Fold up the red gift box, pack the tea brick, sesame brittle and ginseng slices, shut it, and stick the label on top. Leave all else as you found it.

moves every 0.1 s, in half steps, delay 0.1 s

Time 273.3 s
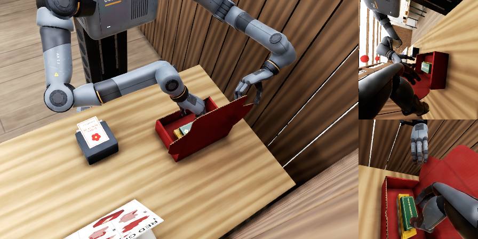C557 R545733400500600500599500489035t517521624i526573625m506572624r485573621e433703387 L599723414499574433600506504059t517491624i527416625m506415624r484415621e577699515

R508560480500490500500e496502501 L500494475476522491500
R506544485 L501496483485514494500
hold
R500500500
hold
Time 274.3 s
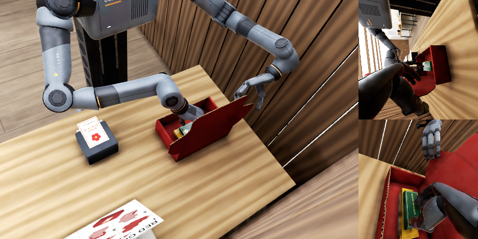C557 R546743397500600500600500496035t517521624i526573625m506572624r485573621e432704388 L599722409493565424600500490059t517491624i527416625m506415624r484415621e577700511

R501536502
R498534501
hold
hold
Ri500499500
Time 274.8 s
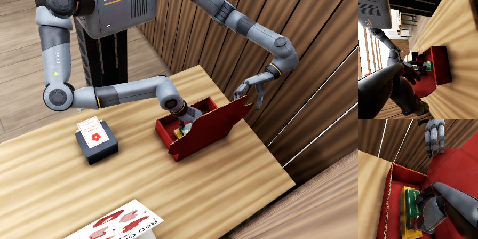C557 R546747397500600499600500496036t516520623i526573625m506572624r485573621e432705389 L599721410493565424600500490059t517491624i527416625m506415624r484415621e577700511

Rt502502500
Rt501503500
Rt501507500i500497500m500498500
L502502487
Rt501508499 L499502471
R497530497 L490502465
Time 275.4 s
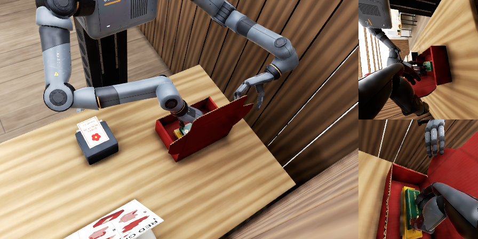C557 R546747397500600500600500496035t516520623i526572625m506571624r485573621e433705389 L599721409493565424600500490059t517491624i527416625m506415624r484415621e577700510

R497528497t502506500m500501500 L480502471500498500500
Rt502504500i500498500 L474502486500488500500
Ri500499500 L473504503500474500500
R497526499t501503500m500501500 L471502514500466500500
Rt501502500 L467502520500462500500
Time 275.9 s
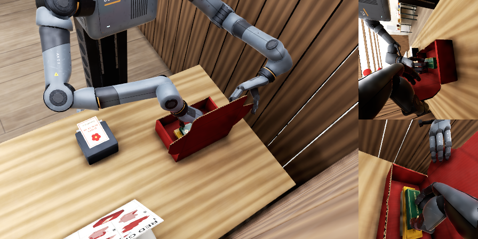C557 R546747397500600500600500496035t516520623i526572624m506571624r485573621e433705389 L592721405503565424600500503059t517491624i527416625m506415624r484415621e573704516

L459502516498462501500e470516574
L455502509498464501500
Rt502504500 L447502499500466500500
Rt502505500 L440500491500466500500t499494500
R495526498 L438500479498474501500t499493500
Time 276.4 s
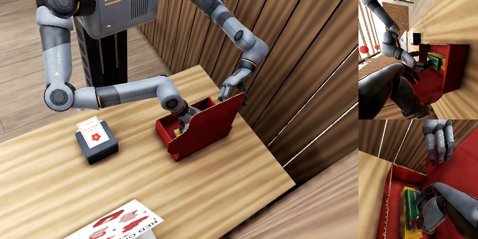C557 R547747398500600500600500496036t515519623i526571624m506571624r485573621e433705389 L583721409526565429594499534064t517496624i527416625m506415624r484415621e567707529

Rt502505500 L442500467498486501500t499493500
Ri500499500 L455498454500494500500t500494500
L465498442t500494500
L478498436500502500500t500494500
L490500434500506500500
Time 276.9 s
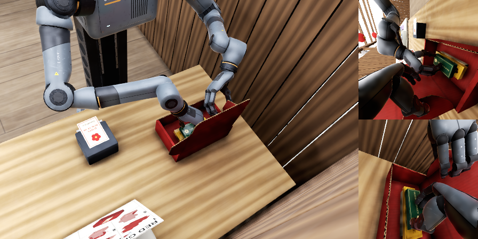C557 R546747397500600500600500496035t516520623i526572624m506572624r485573621e433705389 L570720400536565433589500546059t517491624i527416625m506415624r484415621e564712525

L501504436500510500500
Rt501503500i500499500 L509508440500514500500e512496441
L514512449500512500500t499497500
L516514459500508500500
L514512472500506500500t499499500
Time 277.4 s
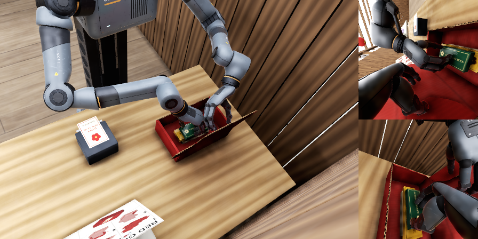C557 R546747397500600500600500496035t516520623i526572624m506572624r485573621e433705389 L569721384530565430592499539057t517489624i527416625m506415624r484415621e567711509

L509506484
Lt499499500
hold
L503504497t499500500
L503504497501500502500
Lt498501500
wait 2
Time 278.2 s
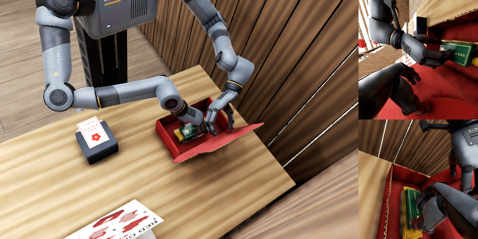C557 R546747398500600500600500496035t515520623i526572624m506572624r485573621e433705389 L570722381528565429593500537058t517490624i527416625m506415624r484415621e568710506

Lt498501500
L498500513500498500500
L486494545500492500500t498502499
L486492570500488500500
L498496581500486500500t500502500
L518502578500488500500
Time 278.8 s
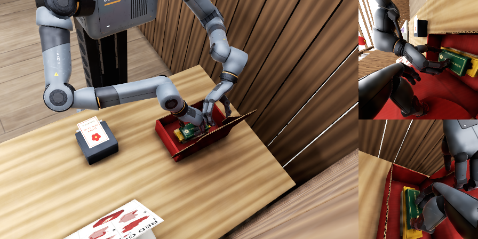C557 R546747398500600500600500496035t516520623i526572624m506572624r485573621e433705389 L568720394534564431590500544060t515492623i527416625m506415624r484415621e565712520

L538506567t501500500
L539506546t501499500
L522504522
hold
hold
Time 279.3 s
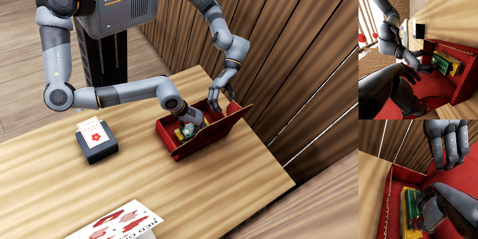C557 R546747398500600500600500496035t515520623i526572624m506572624r485573621e433705389 L574720405536564432589500546059t516491623i527416625m506415624r484415621e564710530

hold
hold
hold
L507506496
hold
hold
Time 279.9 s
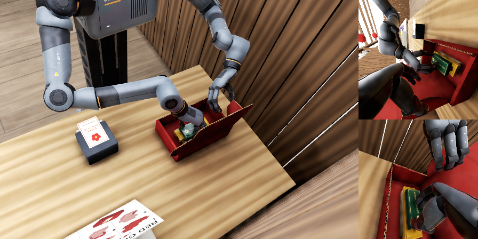C557 R546747397500600500600500496035t516520623i526572624m506572624r485573621e433705389 L574721405536564432589500546059t516491623i527416625m506415624r484415621e564710530

hold
R488482508 L486504528t501495500i500504500m500504500r500504500e482504529
R477444514500498500500t501498500i500504500m500505500r500504500 L470506555503500501500t501489500i499510500m500510500r501510500e470504555
R475430506494490494500t501490500i501510500m500510500r499509500 L469506544506494506500t500493500i499508500m500508500r501508500e476502540
R468446494489482491500t500487500i501512500m500512500r499511500 L474506522511486513500t500492500i500503500m500502500
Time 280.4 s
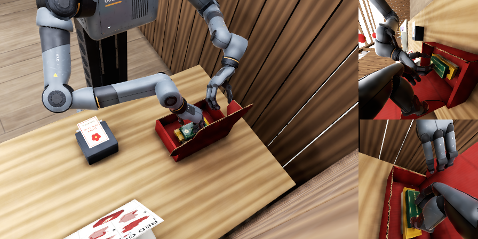C557 R544740399500600500600500497037t516521623i526574625m506574624r485575621e429703387 L571722412535566433588500547046t517484623i526422625m506421625r485422621e560710538

R469472479483476489500i501509500 L482508502514484516500t500501500i500502500m500502500
R470486468481472487500t500495500 L487510492517482518500t500497500i500504500m500504500r500504500
R469492466481470487500 L488512489517482518500t500497500m500502500
R468492469481470487500 L486510490517482518500t501485497i499509498m500504499
R468494469481470487500 L484510491517482518500t500501500i500501500m500501500
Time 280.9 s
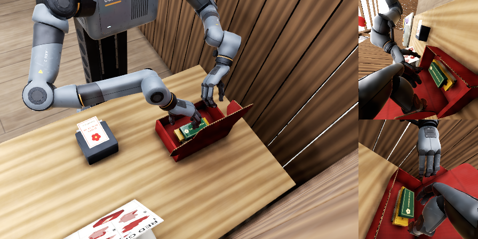C557 R536733392513598485597490522059t517509623i527584625m506585624r484584621e416696383 L566725412533579448580506560036t517479623i526428625m506426625r485427621e560713532

R467494465481470487500 L485512488517482518500t500495499i500504499m500503499
R467494465481470487500 L487512487516482516500t500505502i500496501m500500501
R469494464482472489500 L485512488516482516500t500503501
R469494464482472489500 L486512490517482518500
R467492465481470487500 L486512490515482518500i500499500
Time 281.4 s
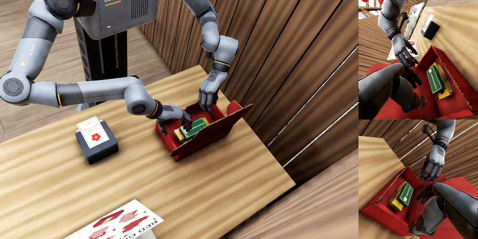C557 R528731382530592474586486549059t517509623i527585625m506585624r484584621e403686381 L562728410527590467567507574034t517478624i526428625m506427625r485428621e560715524

R467494465481470487500 L485512488515484518500
R469494464481470487500 L487512487516484516500
R472494461481470487500 L487512487516482516500
R478492461481470487500 L487514487517482518500
R487490462482470489500 L488514489517482518500
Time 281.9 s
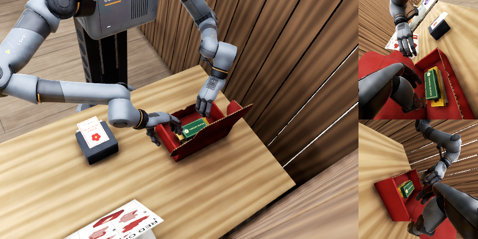C557 R521729373547583470569487571059t517509623i527585625m506585624r484584621e396675380 L558731408517597482555506583035t517479624i526428625m506427625r485428621e560716517

R493488462482470489500 L488514489515482518500e490510470
R500484462481470487500 L492514488514482516500e488510472
R505484460481470487500 L494518489514484516500
R511482458481470487500 L501538483510490511500
R512482462482472489500 L507556478506494504500
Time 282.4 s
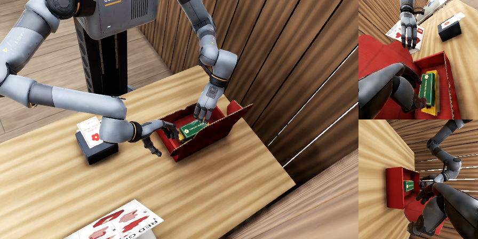C557 R520725363565571472545494589059t517509623i527585625m506585624r484584621e397677380 L555736405502600498540501592035t517479624i526428625m506427625r485428621e558718510

R507488477487484494500 L507540485
L502514495
R500500500499500498500
hold
R500500500
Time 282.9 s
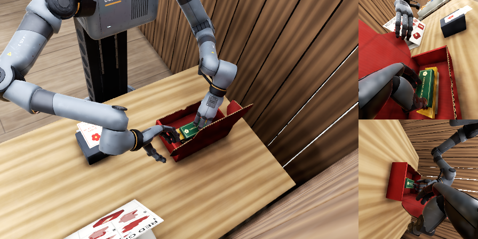C557 R522723358572564475533499594059t517509623i527585625m506585624r484584621e400680380 L556743402500600501538499593035t517479624i526428625m506427625r485428621e557719508

R500500500 L502500499
hold
L499498503
L499496503
L498496501
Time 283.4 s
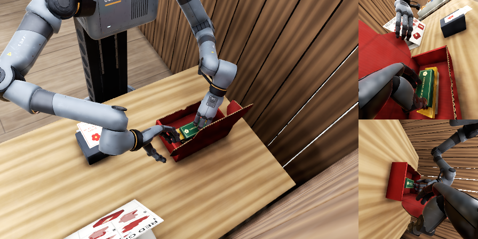C557 R522723358572564475533499594059t517509623i527585625m506585624r484584621e400680380 L556743402500600501538499593035t517479624i526428625m506427625r485428621e557719508

hold
hold
hold
L501504502
L501518502
L500532500
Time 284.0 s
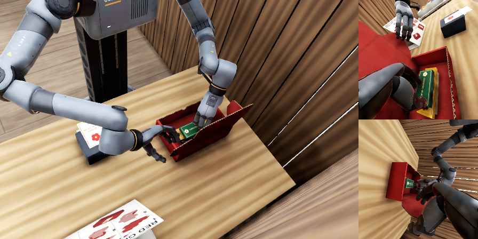C557 R522723358572564475533499594059t517509623i527585625m506585624r484584621e400679380 L556743402500600501538499593035t517479624i526428625m506427625r485428621e557719508

L500538500
L500534500
L501534504m500499500
L503532503
Li500498501
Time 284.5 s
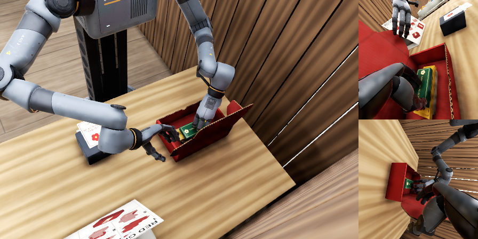C557 R521722358573564475533500594059t517509623i527585625m506585624r484584621e400679380 L556747402501600499537501593034t517479623i526429624m506428624r485428621e556720509

L503530503t500499500
hold
Li500497501
R508502497
R520502497 Li500496501
R529504499499502503500 L503528503
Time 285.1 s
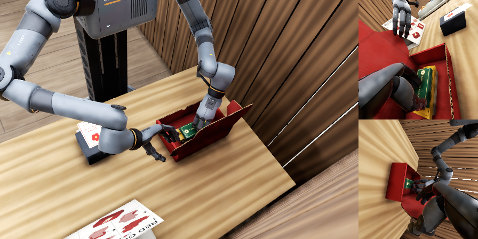C557 R522722358573564475533500594059t517509623i527585625m506585624r484584621e401680380 L556747402500600499537501593035t517480623i526429624m506428624r485428621e556720509

R532504506499504503500 L503526503t501498501
R527502516501508502500
R515500525500522500500 Li500495501
R503500528500534500500 L501524504
R500498536500536500500
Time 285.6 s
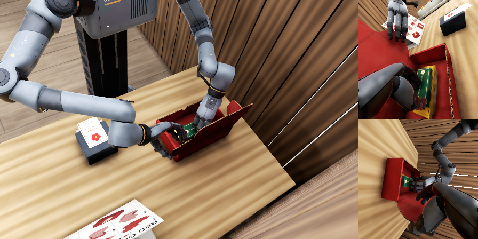C557 R528722361569565468541501591060t517509623i527585625m506585624r484584621e403679379 L556747402500600500538500593034t517479624i526429625m506427624r485428621e556720509

R503498541500532500500
R510498547501530497500
R517498549501532497500t500504500e500582530
R528496550499534498500t500508501
R540498548499534498500t500509501 Lt501500499
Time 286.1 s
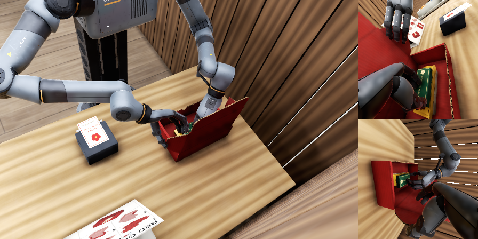C557 R527722371556565449567501574066t517503623i527585625m506585624r484584621e398683382 L556747402501600500538500593034t517478624i526428624m506427624r485428621e556720509

R550498540499526498500t500509501 Li500495501
R557498531500514500500t500508500
R561500517500506500500
R565500505
R565504493500496500500 Li500495501
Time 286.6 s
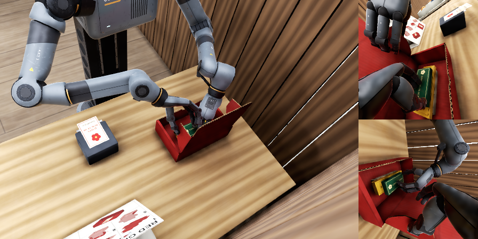C557 R541720381546564439580500560058t517510624i527585625m506585624r484584621e416703388 L556747402500600499538501593034t517479623i526428624m506427624r485428621e556720509

R559506482500492500500
R552508474500488500500
R544512468502486499500t499503500 Lt500500501i500495501
R536514469502488499500t499502500 Lm500501500
R525512475
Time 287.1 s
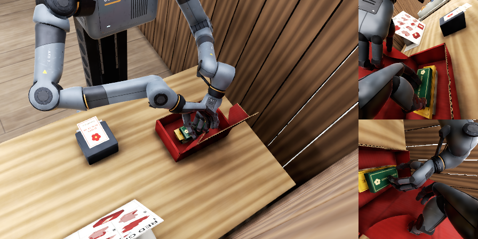C557 R554721377550565442575501566057t517511624i527585625m506585624r484584621e425699384 L556747402500600499538501593034t517479623i526428624m506427624r485428621e556720509

R515508482500496500500 Li500495501
Rt500501500
Rt499500500 Lm500499500
Rt499500500 Lt500501500
hold
Rt499499499 Lt500502500
hold
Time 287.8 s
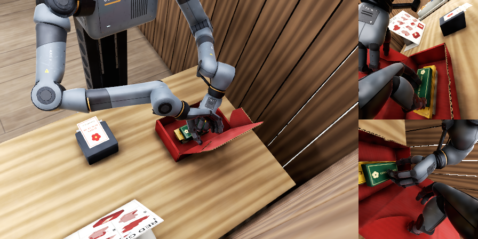C557 R557723374552564444573500569058t517511623i527585625m506585624r484584621e427697383 L556747402500600499537501593034t517478623i526428625m506427624r485428621e556720509

R501504497t499498500
R486498513500504500500 Lt500502501
R464492531500510500500
R445490536500514500500t499498500
R432492525500514500500
R426498506501510502500
